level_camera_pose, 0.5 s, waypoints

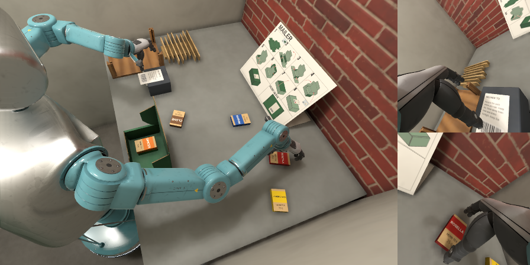R 391 790 356, 0 100 0, 99 0 -10, 96, tips 15 -12 123, 21 106 124, 4 107 125. L -203 667 766, 10 97 23, -39 25 -88, 96, tips 15 8 124, 21 -103 125, 4 -102 125. Base. Camera 1617, 4 87 50, 100 -5 0
R598698339500600500599500490096t500500500i500500500m500500500 L449667441510597523461525412096t500500500i500500500m500500500 B500500500

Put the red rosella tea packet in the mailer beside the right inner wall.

R598705339500600500600500490096t500504501i500497501m500499500 L449667441510597523461525411096t500501500m500501500
